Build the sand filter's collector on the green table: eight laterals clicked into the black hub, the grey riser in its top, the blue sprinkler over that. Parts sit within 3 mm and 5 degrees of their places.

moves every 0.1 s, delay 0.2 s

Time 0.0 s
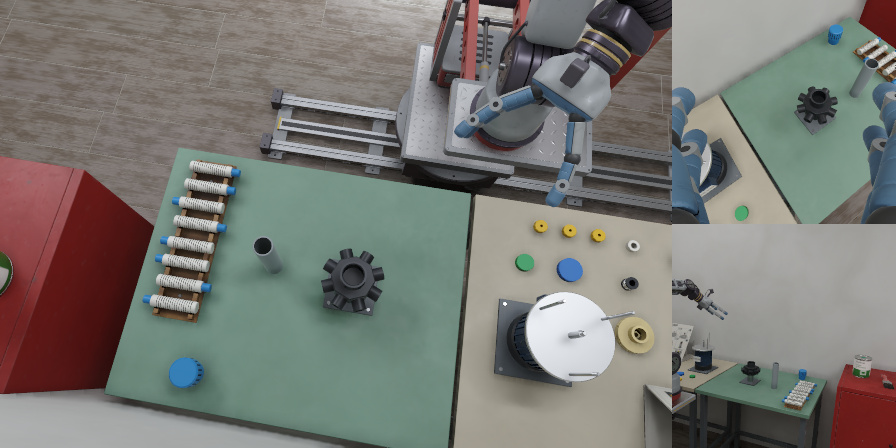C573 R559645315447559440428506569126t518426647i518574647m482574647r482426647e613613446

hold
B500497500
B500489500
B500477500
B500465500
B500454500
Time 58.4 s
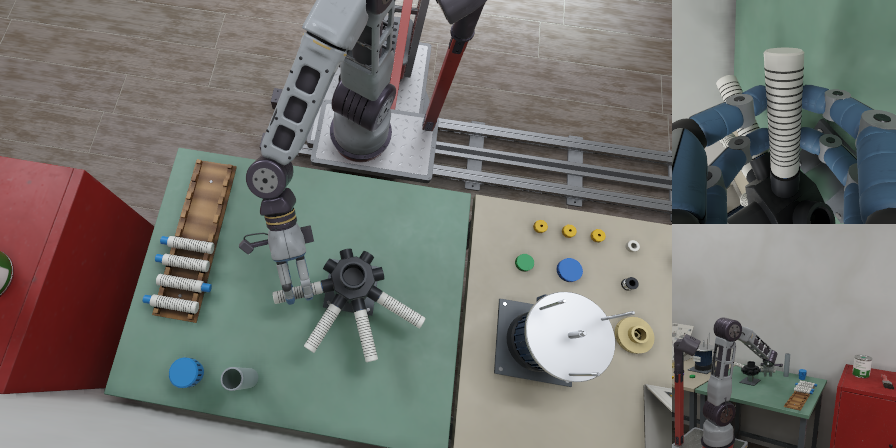C573 R481739288517562423485579560016t519485645i518517645m482517645r482484645e513650404

R500500500500500500500 B500500500
R500500500500499500500
hold
hold
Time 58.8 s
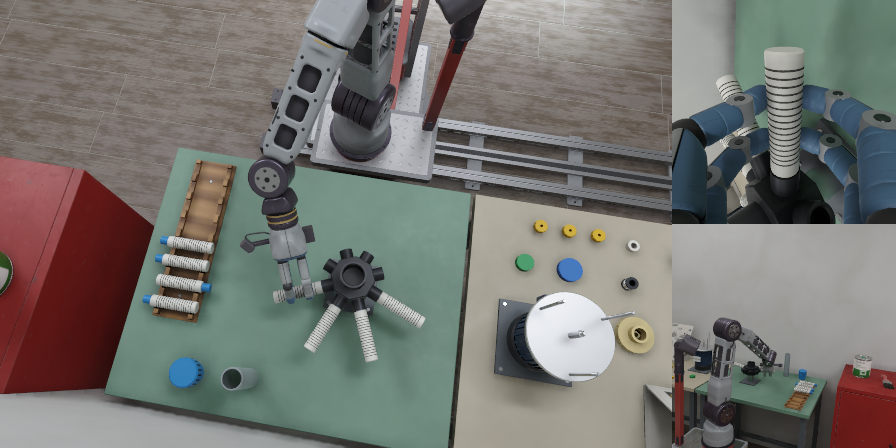C573 R481739288517562423485579560016t519485645i518517645m482517645r482484645e513650404

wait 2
R500500499500499500500
R499500499
hold
R499499499
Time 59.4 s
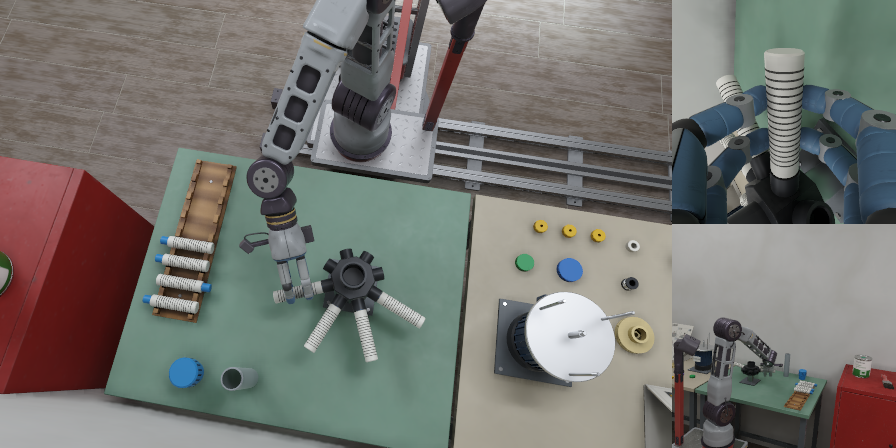C573 R481739288517562423485579560016t519485645i518517645m482516645r482484645e512650404

hold
Ri500452466
hold
R499500499t500519491i500472487m500472487r500528486
R500500499t500501500i500499500m500499500r500501500
R500499500t500499500i500500501m500500501r500500501
R500499500m500500499r500500499
R498496504t500500499i500499499m500499499r500500499
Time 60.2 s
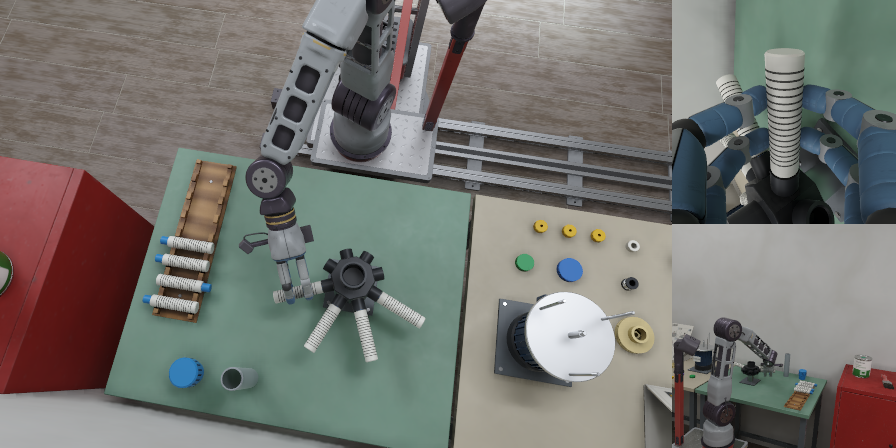C573 R481739288517562423485579560020t519483646i518519646m482518646r482482646e512650404

R496492509t500500499i500499499m500500499
R490488517500497507500t500497500i500502499m500502500r500498500
R482486524501491521500t500497500
R473489527502485534500r500497500
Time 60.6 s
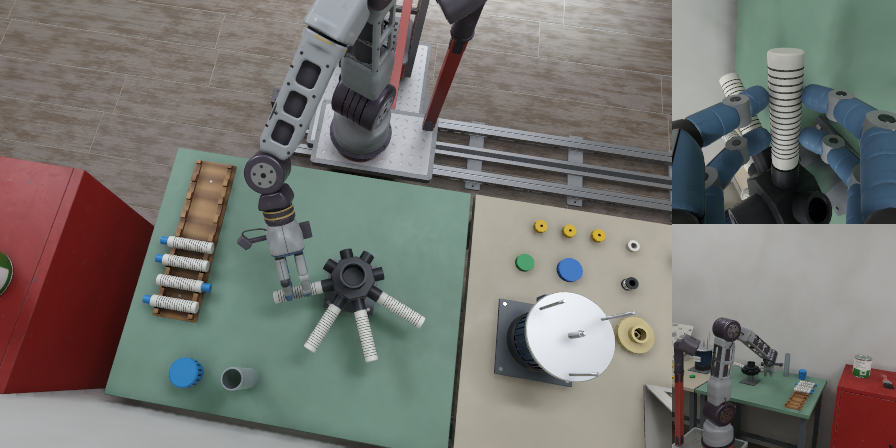C573 R480737290517562423484579559022t519482645i518520646m482519645r482481645e513650405

R467495523503482542500t500497501i500502501m500502501r500497501
R465502518505479544500m500502501r500497501
R466504516506477544500t500498501m500502501
R467504515508475543500i500501500
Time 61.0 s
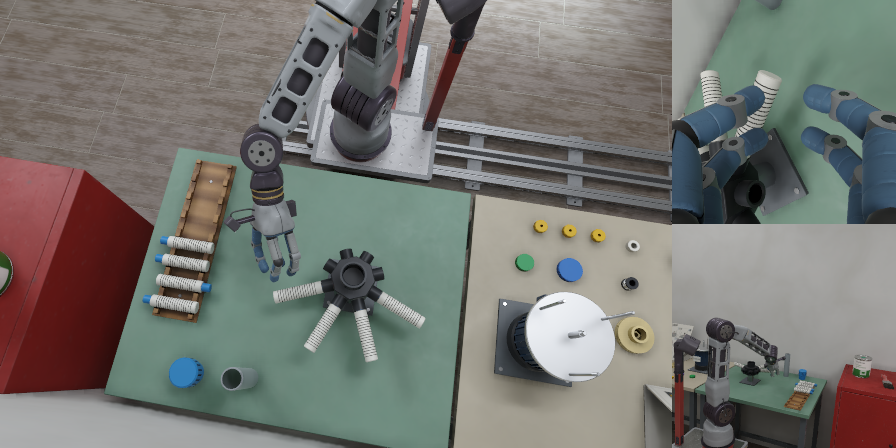C573 R468733300502568427439559553028t519478646i518523646m482522646r482478646e518649413

R468503515509473542500t500499500m500501500
R468503514512471540500m500501500
R467504514513470538500
R467504514515469535500
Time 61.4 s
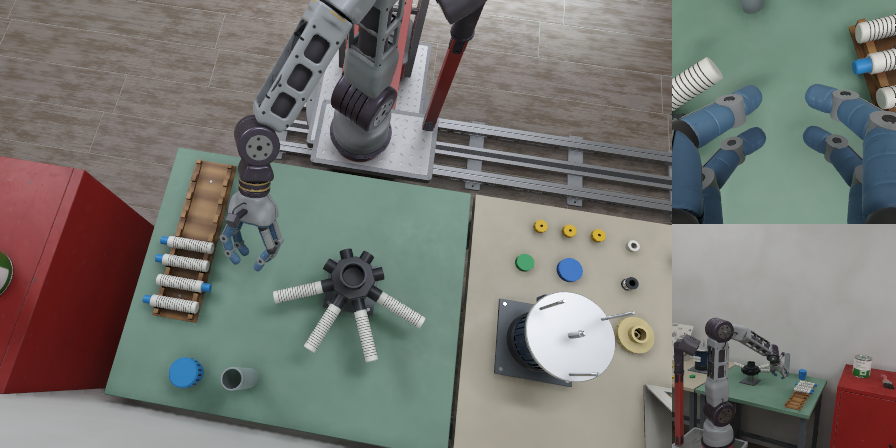C573 R455735306485572433404506527031t519477646i518524646m482523647r482477647e519649414

R467503515516468533500
R467503515518466530500
R467503514519464527500
R465503515520462523500
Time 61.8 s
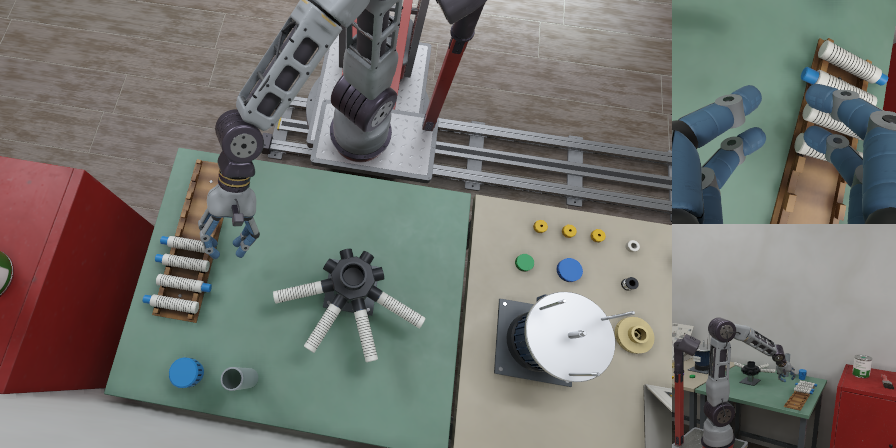C573 R441736312477577440411459481031t519476646i518524646m482524647r482477647e517649411

R463503516520461519500
R464504515520461513500
R467505512519462508500
R476506507516468504500
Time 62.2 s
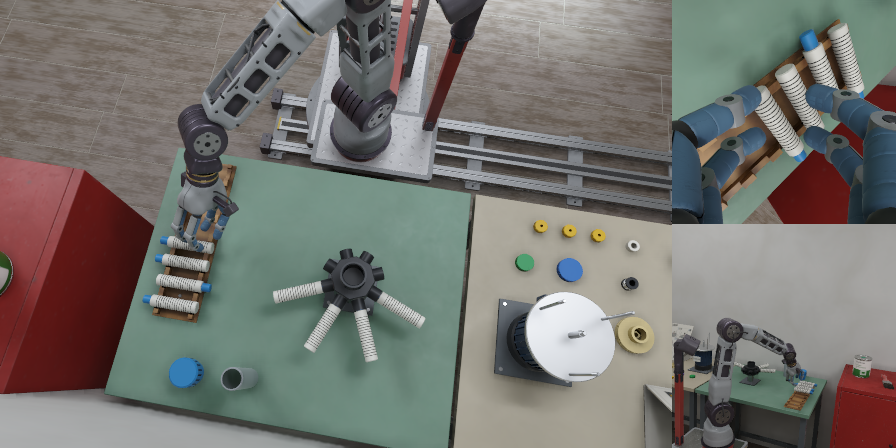C573 R427738318482585451449449430031t519476646i518524646m482524647r482477647e509650405

R487508502510479502500
R496507498504490502500
R499504498501497501500
R500501499
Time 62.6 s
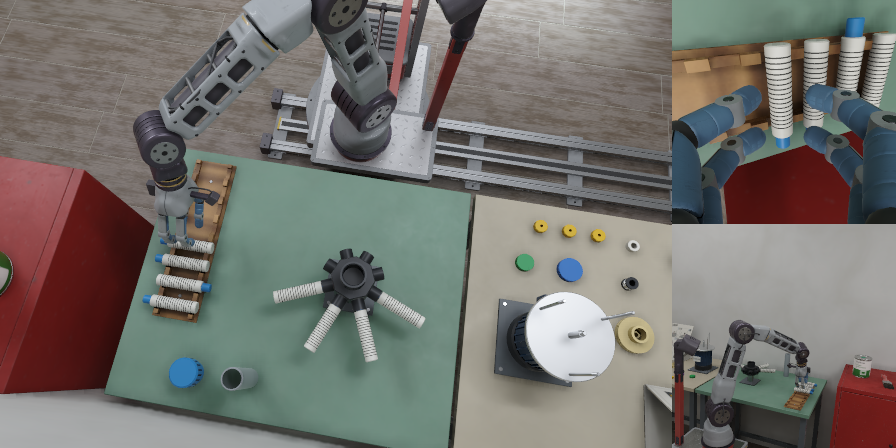C573 R419741321494593463483462409031t519476646i518524646m482524647r482477647e497652397

hold
hold
R500510499500501500500
R501520498500502500500
R500526495
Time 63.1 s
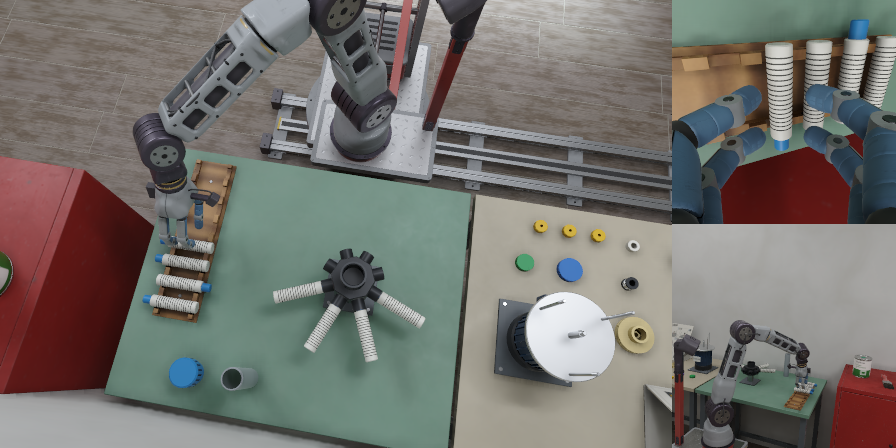C573 R419741321493593463485463409031t519476646i518524646m482524647r482477647e496653396

R499524493
R499520492
R500514494
R499508497
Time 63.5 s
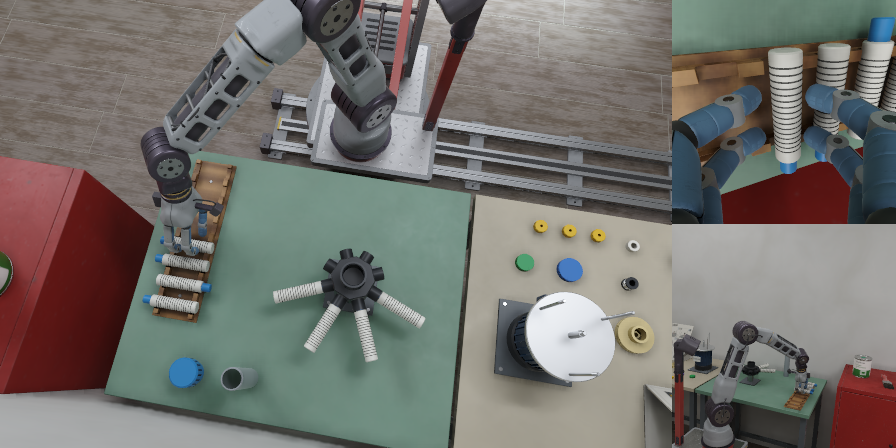C573 R419751319493593463483463409031t519476646i518524646m482524647r482477647e493654394

R499503499
hold
Rt499498501r500499500
hold
Rt500501501i500497500m500496500r500503500
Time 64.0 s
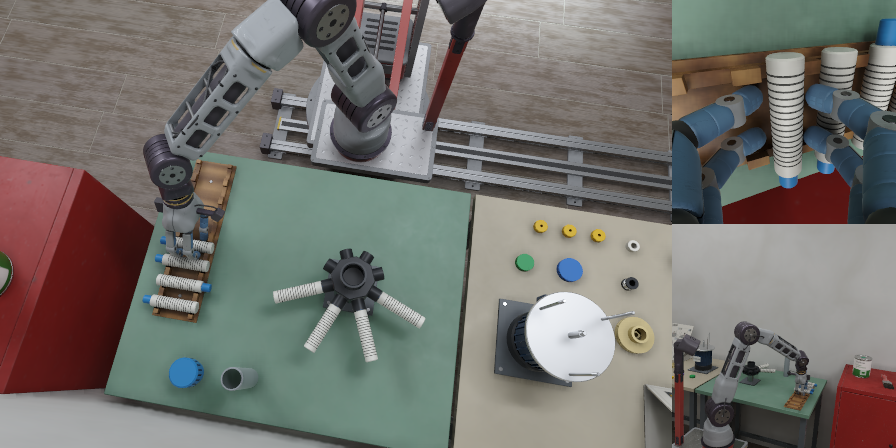C573 R419754317493593464483463409030t519477646i518524646m482524647r482477646e491654392

Rt500503501i500496500m500495500r500504500
Rt500504500i500496500m500495500r500505500
Rt500504500i500496500m500495500r500505500
Rt500504500i500496500m500495500r500505500
Rt500500501i500499500m500498499r500501500
Rt500514494i500479491m500477490r500521491
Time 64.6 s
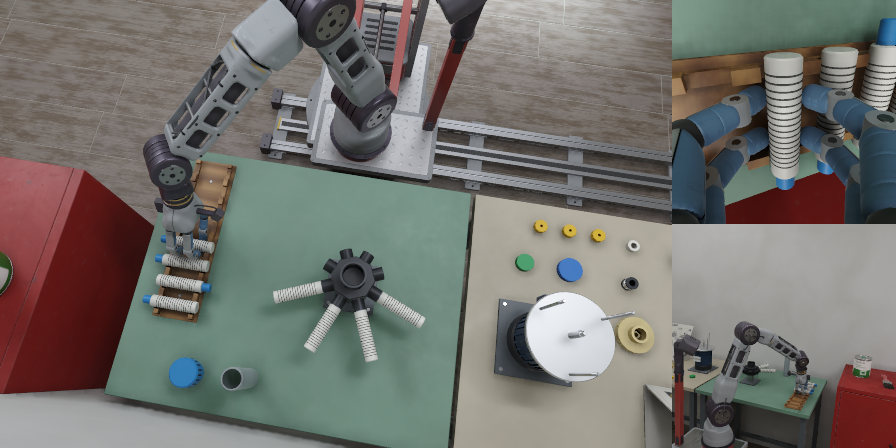C573 R419754317493593463483463409022t518482646i518520646m482519647r482481647e491654392

Rt500527485i500461478m500460476r500539477
R500495501t500532481i500457472m500456471r500545470
R501486503t500530483i500459475m500459473r500543472
R506477499499494506500t500529483i500459474m500458473
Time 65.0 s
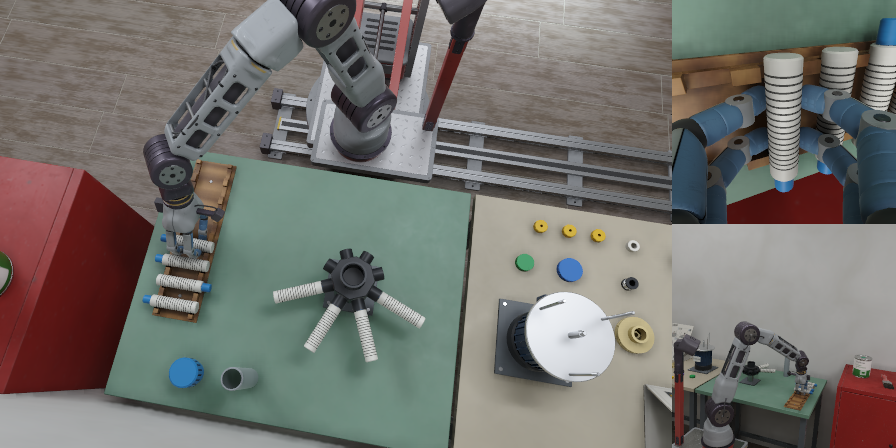C573 R419754317493593463483463409017t518484646i518517645m482516645r482483646e491654392

R517474491498482517500t500530483i500458473m500457472r500542472
R528478482497471528500t500530482i500457472m500457471r500543471
R535487476499464534500
R538495476502461535500
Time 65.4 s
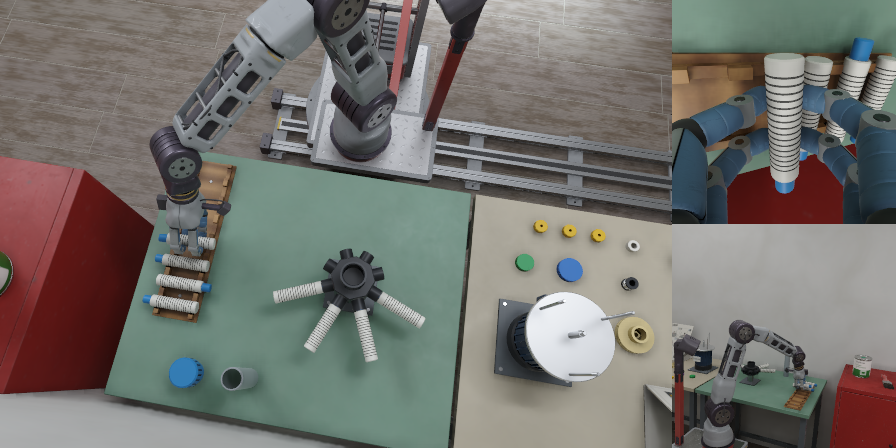C573 R423745315485590460503460408016t518485645i518517645m482516645r482484645e497652395

R538497480505459534500i500457471m500456470r500543470
R537496487508458532500
R536496492511458530500t500531481i500456470m500455469r500544470
R536496495513458529500
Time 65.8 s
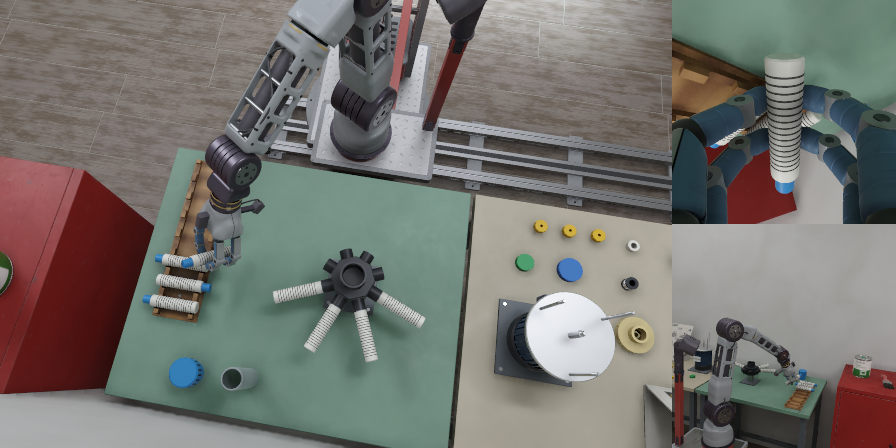C573 R435742307470582451558475422016t518485645i518517645m482516645r482484645e510650403

R536497498514457528500i500455469m500454468r500545469
R536497502516457527500
R536496506518457526500
R537496510519457525500
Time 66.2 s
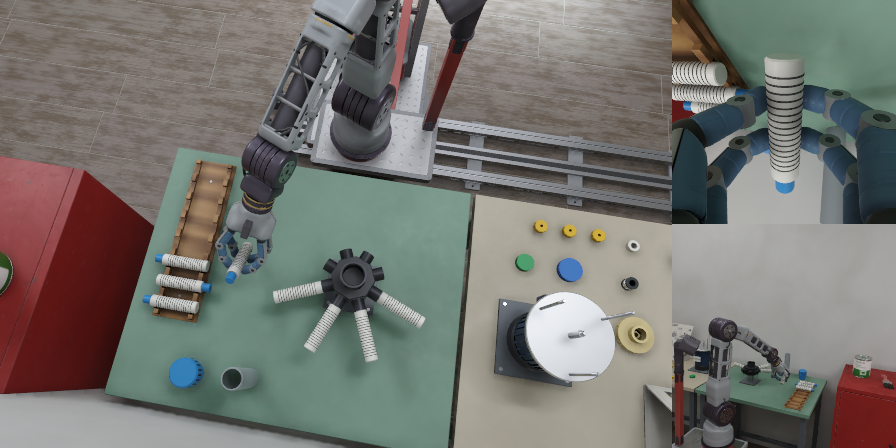C573 R451741305467577445594523476016t518485645i518517645m482516645r482484645e516649410

R539495516520457524500
R539496519521459523500
R537497518522462521500
R530499511518471516500
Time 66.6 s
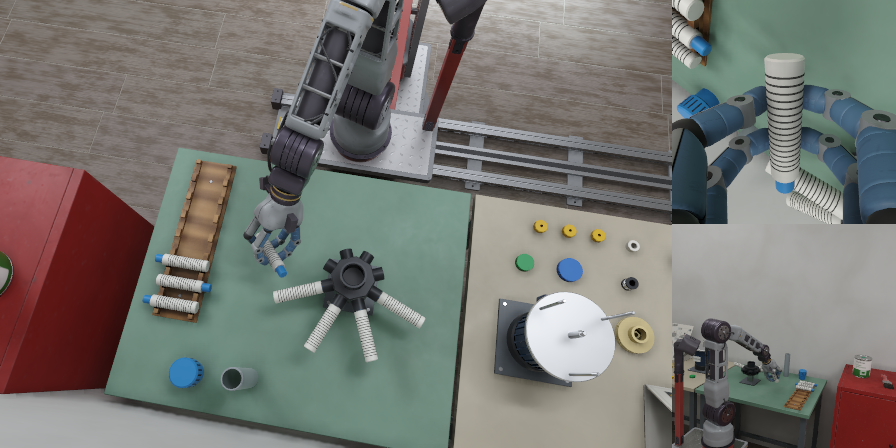C573 R467739310471581448576552539016t518485645i518517645m482516645r482484645e521650419

R522501502510482509500
R513502497504492504500
hold
hold
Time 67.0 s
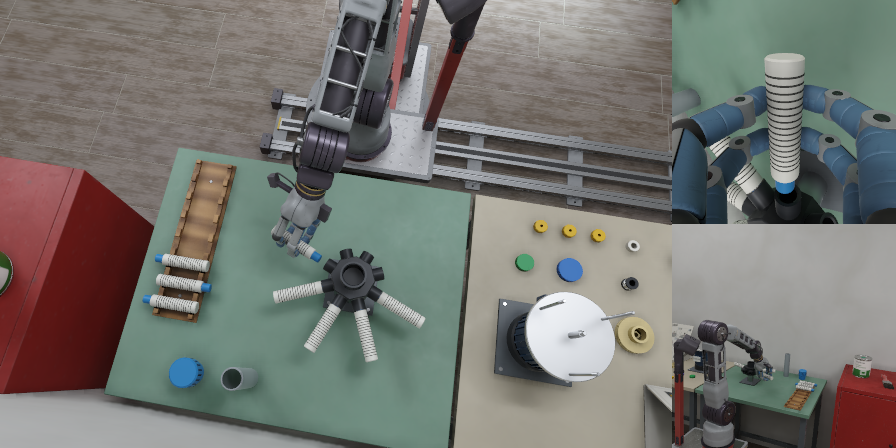C573 R478739313472585455546553571016t518485645i518517645m482516645r482484645e522650425

hold
R500500499
R501500497
R502499495501500501500
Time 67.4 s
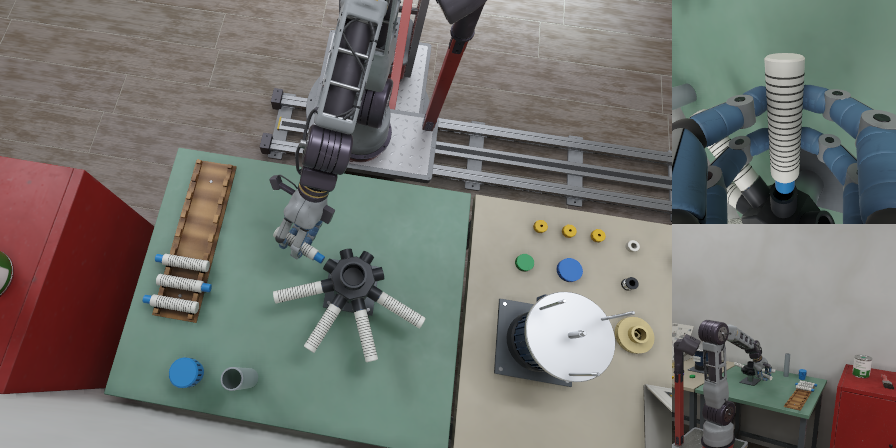C573 R479739313472585455545553572016t518485645i518517645m482516645r482484645e522650425

R503499495
R504499496
R505500497
R505500497
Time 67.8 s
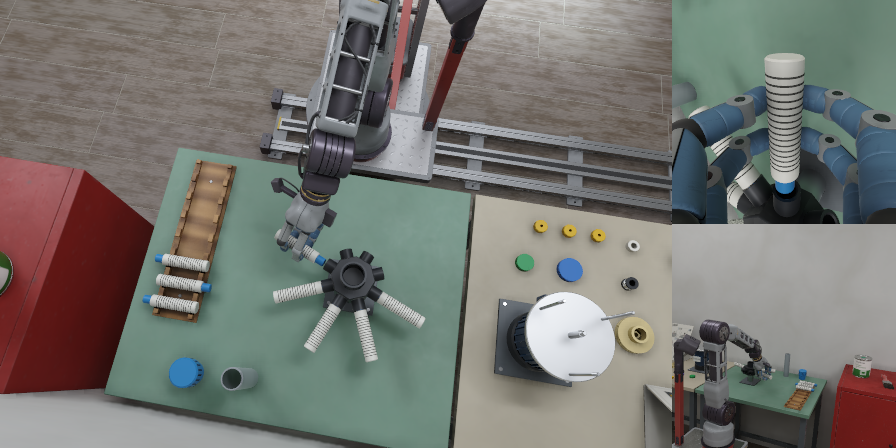C573 R479739311471585456544553573016t518485645i518517645m482516645r482484645e521650424

R505500497
R505500496
R506500496
R505500496
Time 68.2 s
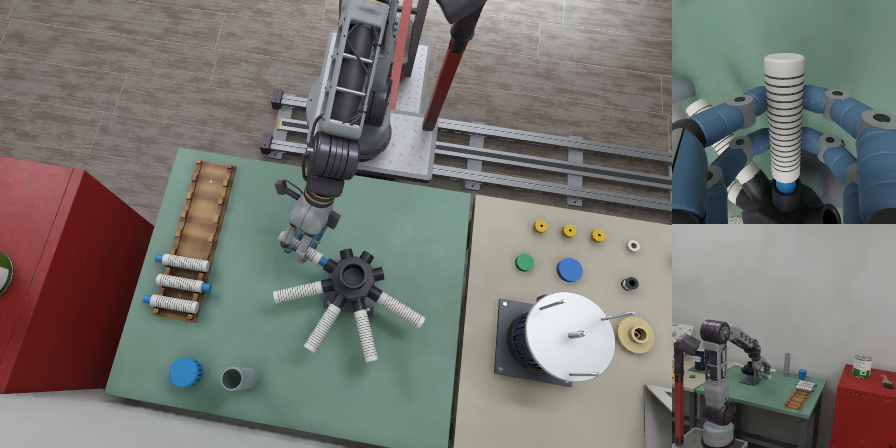C573 R481739310471585456544553573016t518485645i518517645m482516645r482485645e520650423

R505500497
R505500497
R505499497
R505499496
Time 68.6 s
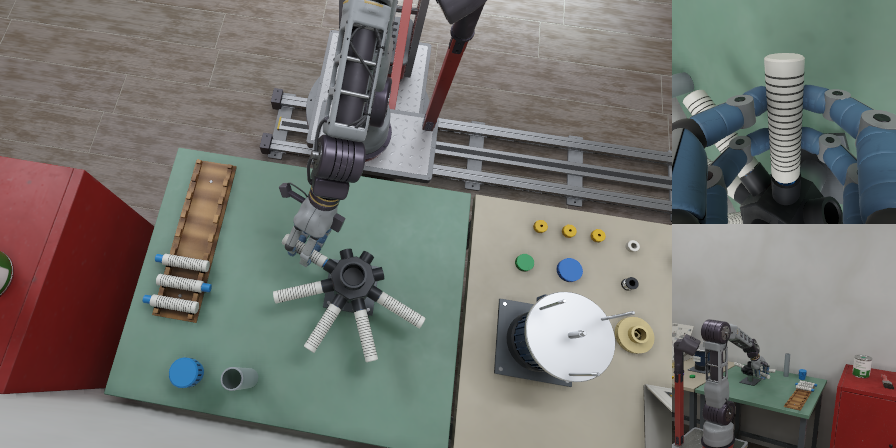C573 R484739309471585456544553573016t518485645i518517645m482516645r482485645e520650422

R506499495
R508499494
R509499493
R499500500 B500500500
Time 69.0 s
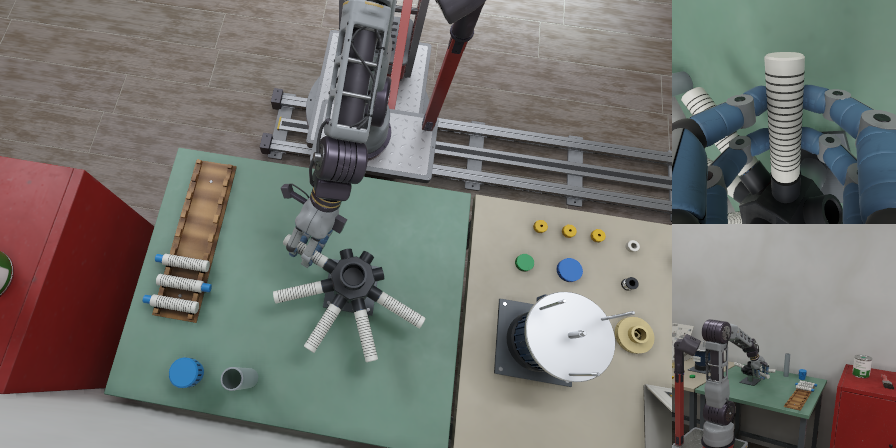C573 R484739309471585457544552573016t519485645i518517645m482516645r482485645e519650422

R498499500
R499499500500500500500
R501499499
hold
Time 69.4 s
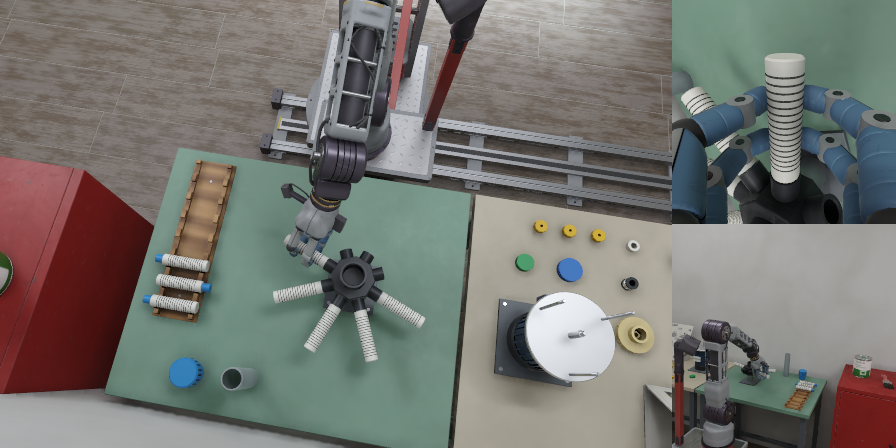C573 R484739309471585456544552573016t518485645i518517645m482516645r482485645e520650422

hold
R499499500
R498499501
hold
R498499501
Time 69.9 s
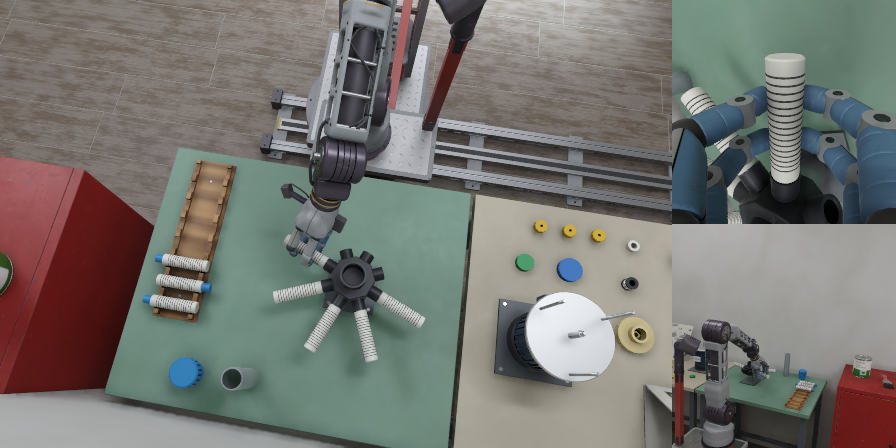C573 R484739309471585456544552573016t518485645i518517645m482516645r482485645e519650422

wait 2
R498499500t500517492i500474488m500473487r500526487
R499499500t501500500i500499500m500499500r500501500
R499498500t500499500i500500501m500500501r500500501
R500497502i500499500m500499500
R501491505t500500499i500499499m500499499r500500499
R501483507498501499500t500499500i500499499m500499499r500500499
